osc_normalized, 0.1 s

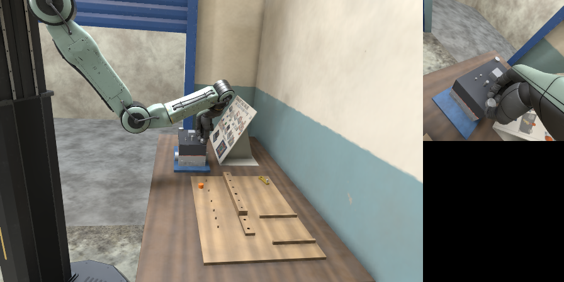R 457 385 942, 0 0 -100, -59 81 0, 19, tips 19 36 149, 31 74 150, 8 75 150, -13 48 79. Base. Camera 748 -782 1343, -20 92 -32, 97 23 7

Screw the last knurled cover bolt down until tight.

[0.000, 0.000, 0.000, 0.000, 0.000, -0.014, 0.72, -0.001, 0.008, -0.002, 0.000, 0.000, 0.000, 0.003, 0.007, 0.001, 0.000, 0.000, 0.000, 0.000, 0.000, 0.000]
